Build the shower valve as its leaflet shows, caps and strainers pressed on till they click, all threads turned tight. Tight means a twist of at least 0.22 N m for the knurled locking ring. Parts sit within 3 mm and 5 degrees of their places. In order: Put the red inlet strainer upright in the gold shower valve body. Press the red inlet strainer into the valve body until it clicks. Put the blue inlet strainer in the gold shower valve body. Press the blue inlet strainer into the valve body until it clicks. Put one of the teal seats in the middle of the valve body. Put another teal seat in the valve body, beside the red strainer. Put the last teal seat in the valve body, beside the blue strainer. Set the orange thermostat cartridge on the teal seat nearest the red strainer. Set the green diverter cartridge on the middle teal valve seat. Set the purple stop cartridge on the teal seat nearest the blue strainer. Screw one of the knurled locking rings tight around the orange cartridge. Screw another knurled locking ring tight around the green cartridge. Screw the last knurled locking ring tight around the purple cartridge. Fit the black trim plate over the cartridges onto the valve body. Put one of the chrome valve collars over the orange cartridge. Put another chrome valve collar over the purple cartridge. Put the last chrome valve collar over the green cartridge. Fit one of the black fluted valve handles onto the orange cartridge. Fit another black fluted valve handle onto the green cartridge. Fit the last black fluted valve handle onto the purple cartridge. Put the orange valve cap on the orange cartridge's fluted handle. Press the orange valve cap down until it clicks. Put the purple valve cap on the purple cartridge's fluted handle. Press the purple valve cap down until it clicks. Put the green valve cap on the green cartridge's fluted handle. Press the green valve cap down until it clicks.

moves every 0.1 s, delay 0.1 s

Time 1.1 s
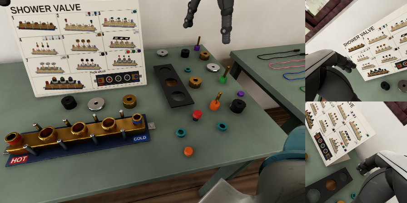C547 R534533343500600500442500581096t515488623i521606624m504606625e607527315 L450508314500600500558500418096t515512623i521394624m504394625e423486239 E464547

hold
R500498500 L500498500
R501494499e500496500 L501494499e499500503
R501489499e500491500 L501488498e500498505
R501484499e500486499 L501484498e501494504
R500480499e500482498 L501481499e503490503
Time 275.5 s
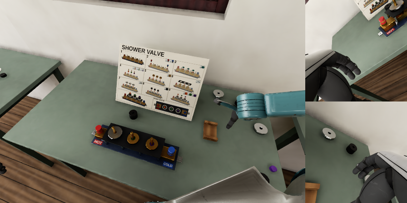C550 R593629334499600500579501561070t515504625i524589625m506590625e626542286 L386615273500600500487500401056t515489624i524418626m506417625e374533187 E481550

R553511504500517500500
R553511505500518499500
R552512504500517499500
R550513504500516500500
R542514503500514500500
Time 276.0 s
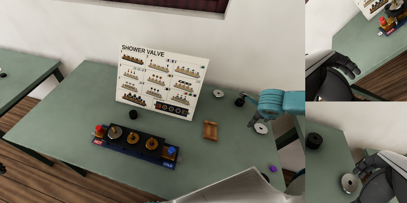C550 R619634336499600500593501536070t515504625i524589625m506590625e629541280 L386615273500600500487500401056t515489624i524418626m506417625e374533187 E481550

R529514503500510499500
R516510502500506499500
R506505500
hold
R500500500
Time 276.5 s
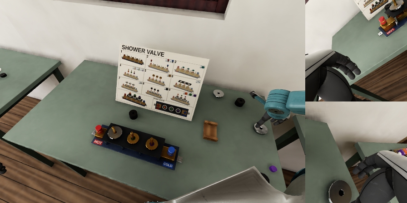C550 R630639337500600500597501523070t515504625i524589625m506590625e628542282 L386615273500600500487500401056t515489624i524418626m506417625e374533187 E481550

hold
R500506501
R500516501
R500523502
R500524501
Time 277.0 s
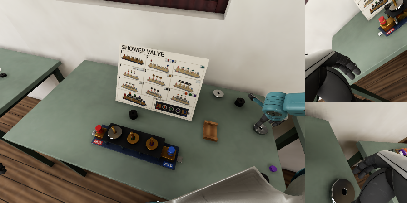C550 R630645338500600500597500523070t515504625i524589625m506590625e626544286 L386615273500600500487500401056t515489624i524418626m506417625e374533187 E481550

R500518500
R500509500501500500500
hold
hold
Rt500502500i500497500m500497500
Rt500504500i500495500m500495500
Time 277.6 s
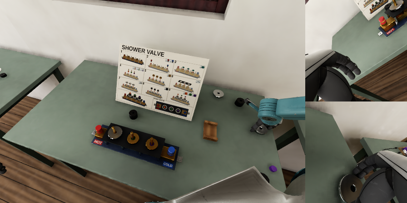C550 R630650338500600500597500523070t515504625i524588625m506589625e624546289 L386615273500600500487500401056t515489624i524418626m506417625e374533187 E481550

Ri500495500m500495500
Rt500504500i500495500m500495500
Rt500504500i500495500m500495500
Ri500495500m500495500
Rt500504500i500495500m500495500
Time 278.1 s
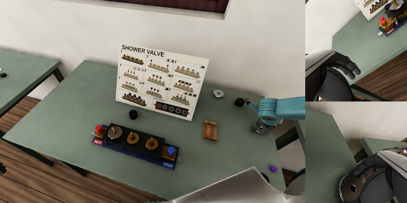C550 R630650338500600500597500523056t516510625i524580625m506581625e624546289 L386615273500600500487500401056t515489624i524418626m506417625e374533187 E481550

Rt500504500i500495500m500495500
Rt500499500i500499500m501500500
Rt500506500i500498500m500498500
Rt500513499i499496499m500496499
Rt501517498i499493499m500493498
R500498500
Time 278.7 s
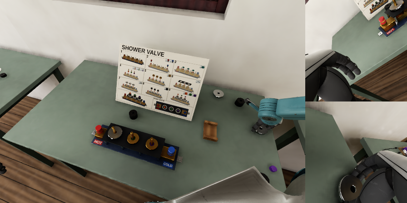C550 R630650338500600500597500523052t515512625i524578625m506579625e624546289 L386615273500600500487500401056t515489624i524418626m506417625e374533187 E481550

R500488500t501516498i499491499m500490498
R499476500500499500500
R496463501500497500500
R492453502500494500500
R486452502500488500500
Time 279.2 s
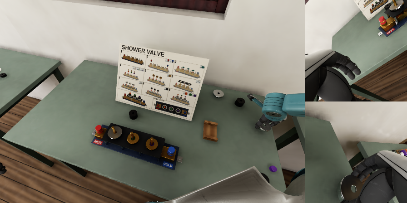C550 R629641338500600501597500525050t516512624i524577625m507578625e628543283 L386615273500600500487500401056t515489624i524418626m506417625e374533187 E481550

R481458503500484500500
R478468504500482500500
R477477505499481500500e504498487
R477484505499481500500e502500492
R477489504500481500500e502500494
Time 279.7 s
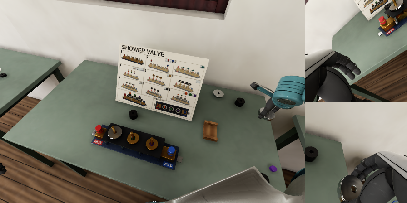C550 R620620340500600500586500551050t516512624i524577625m507578625e632538271 L386615273500600500487500401056t515489624i524418626m506417625e374533187 E481550

R477493504500481500500e501499497
R477496504500481500500e501500499
R477498505500481501500e500500500
R477500504500481501500e500500501
R477501503500481500500e500501502
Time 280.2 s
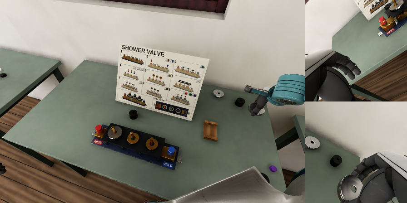C550 R606617342500600500560500580050t516512624i524577625m507578625e632538270 L386615273500600500487500401056t515489624i524418626m506417625e374533187 E481550

R477502503500481500500
R476502503500481500500
R475501502500482501500
R475500502500482501500
R474500501500481500500
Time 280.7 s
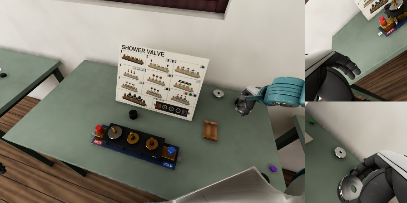C550 R594617344500600500531500595050t516512624i524577625m507578625e632538271 L386615273500600500487500401056t515489624i524418626m506417625e374533187 E481550

R473499499500481500500
R473499498500481500500
R473499497500481500500
R472498496500481501500
R470497495500481501500
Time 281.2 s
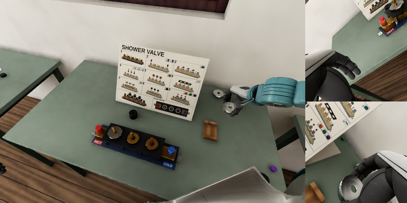C550 R580617343501600500496500600050t516512624i524577625m507578625e631538275 L386615273500600500487500401056t515489624i524418626m506417625e374533187 E481550

R469496494500481500500
R469496493500481500500
R468495492500482500500
R467495490499482500500
R466494489499481500500
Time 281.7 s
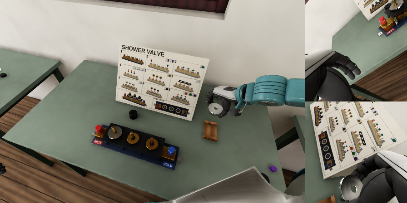C550 R562615339501600500459500591050t516512624i524577625m507578625e629540281 L386615273500600500487500401056t515489624i524418626m506417625e374533187 E481550

R465493487500481501500
R464492486500481501500
R463492484500481500500
R462491483500481500500e487500523
R461490482500481500500
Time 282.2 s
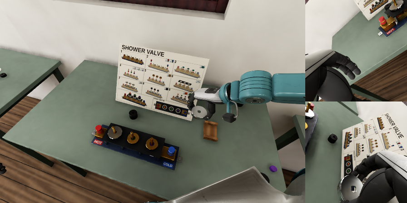C550 R542611332501600500430500571050t516512624i524577625m507578625e624541291 L386615273499600500487500401056t515489624i524418626m506417625e374533187 E481550

R460490481500481500500
R460491480499481500500
R460491481500481500500
R460491481500481501500
R460493480499482501500e470498529
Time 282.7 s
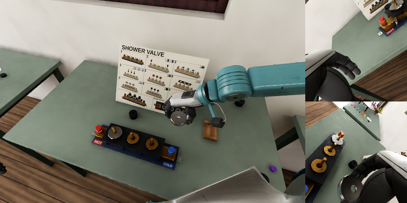C550 R521606322501600500409501542050t516512624i524577625m507578625e612542306 L386616273500600500487500401056t515489624i524418626m506417625e374533187 E481550

R462494481500482500500e467498528
R464497483500483500500e468499525
R472502487500487500500e472500519
R481505491500491500500
R490504495
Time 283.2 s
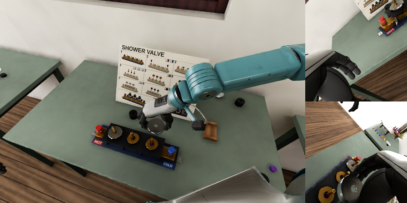C550 R503605313501600500401501514050t516512624i524577625m507578625e596542318 L386616273500600500487500401056t515489624i524418626m506417625e374533187 E481550

R497501498499499501500
hold
hold
R500510500
R500520500
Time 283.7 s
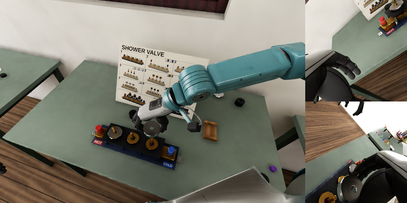C550 R501606312500600500401500511050t516512624i524577625m507578625e595543318 L386615273500600500487500401056t515489624i524418626m506417625e374533187 E481550

R501528500
R501531499
R501528499
R500522500
R501514500
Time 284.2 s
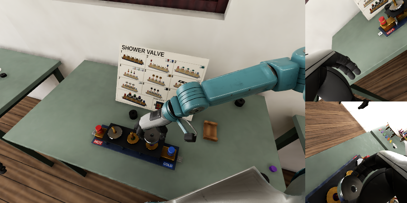C550 R501619312500600499401500511050t516512624i524577625m507578625e594550318 L386615273500600500487500401056t515489624i524418626m506417625e374533187 E481550

R501508499
R500504500
R499502501
R499501501
R499501501
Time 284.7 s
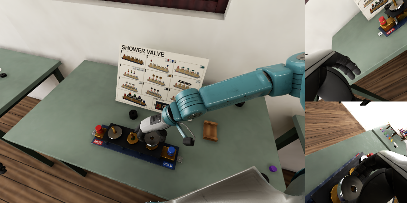C550 R501624312500600500401500512050t516512624i524577625m507578625e594553317 L386615273500600500487500401056t515489624i524418626m506417625e374533187 E481550

R499501500
R500500498
R501500498
R502500499
R502501501
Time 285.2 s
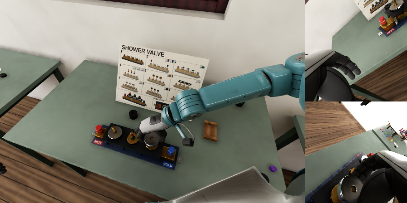C550 R501624312500600500401500512050t516512624i524577625m507578625e594553317 L386616273500600500487500401056t515489624i524418626m506417625e374533187 E481550

R501501502
R500502501
R499504500
R499512499
R500519499
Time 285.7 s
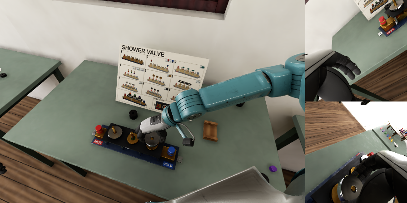C550 R501625312500600500401500512050t516512624i524577625m507578625e593555317 L386616273500600500487500401056t515489624i524418626m506417625e374533187 E481550

R500522500
R500520500
R500513500
hold
hold
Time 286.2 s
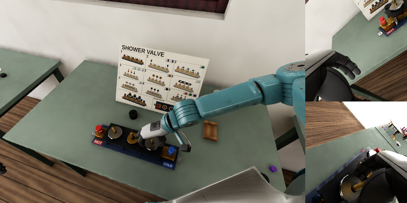C550 R501634312500600499401500511050t516512624i524577625m507578625e592559316 L386616273500600500487500401056t515489624i524418626m506417625e374533187 E481550

hold
Rt501508499i500496499m499496499
Rt500501500i500500501m500499500
Rt500499500i500501500m500501500
Rt500499500i500502500m500502500
Rt500498500i500502500m500502500
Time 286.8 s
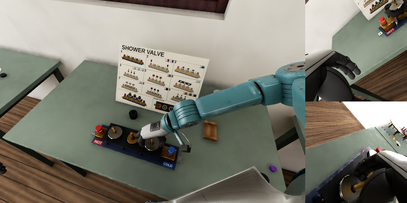C550 R501634312500600500401500511054t516510624i524578626m506580625e592559316 L386616273500600500487500401056t515489624i524418626m506417625e374533187 E481550

Rt500498500i500503500m500503500
Rt500492500i500511500m500510500
Rt500494500i500513500m500511500
Rt499497500i499512499m500510500
Ri500503500m500507500
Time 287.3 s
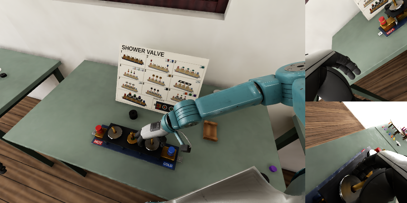C550 R501634312500600500401500512069t516504624i524588626m506588625e592559316 L386615273500600500487500401056t515489624i524418626m506417625e374533187 E481550

Ri500498500
Rm500502500
Rm500500501
Ri500499500m500499500
R500494500m500498500e500493503
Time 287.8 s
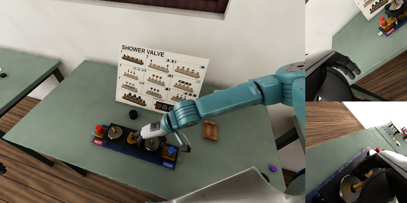C550 R501634312500600500401500512073t515504624i524590625m506594625e592559316 L386615273500600500487500401056t515489624i524418626m506417625e374533187 E481550

R500483500m500497500
R501468501m500497500
R502456502
R509452506500502500500m500498500
R521456512500506499500
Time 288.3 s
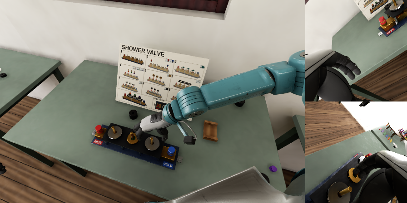C550 R502619313500600500401500512071t515504624i524590625m506590625e594551318 L386615273500600500487500401056t515489624i524418626m506417625e374533187 E481550

R533465518499509498500
R542476522499511497500
R546487525499513497500
R548495527499514497500e531489470
R548500528498514497500e528493470
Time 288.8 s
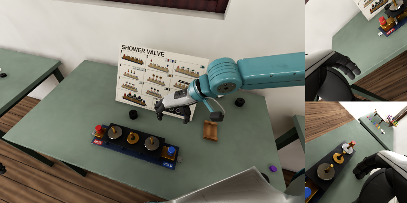C550 R525605325504600498406504534070t515504624i524590625m506589625e615539303 L386615273500600500487500401056t515489624i524418626m506417625e374533187 E481550

R548503528498513497500e523498472
R549507527498513497500
R548508527499513497500
R548509527499513497500
R548510528498514498500
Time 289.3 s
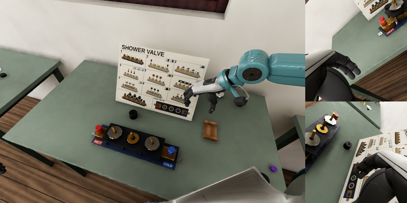C550 R551608339507599493417510555070t515504624i524590625m506589625e624539290 L386615273500600500487500401056t515489624i524418626m506417625e374533187 E481550

R547510529498514498500
R546510530499514498500
R545509532499514498500
R544509533499515499500
R542510534500515499500
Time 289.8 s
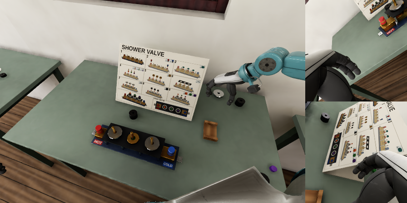C550 R576613355507599488435514575070t515504624i524590625m506589625e626539287 L386615273500600500487500401056t515489624i524418626m506417625e374533187 E481550

R541511537501515500500
R536511540502516500500
R530510545504517501500e486501523
R521513548506517501500
R512517550508516501500
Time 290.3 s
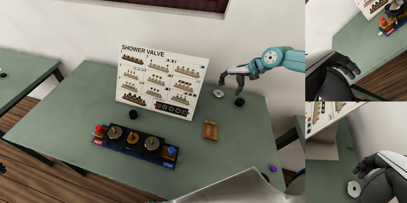C550 R594619378502600491460509591070t515504624i524590625m506589625e619541297 L386615273500600500487500401056t515489624i524418626m506417625e374533187 E481550

R506527543508514501500
R503536533507511501500
R501539521505507500500
R500533511
R499522504
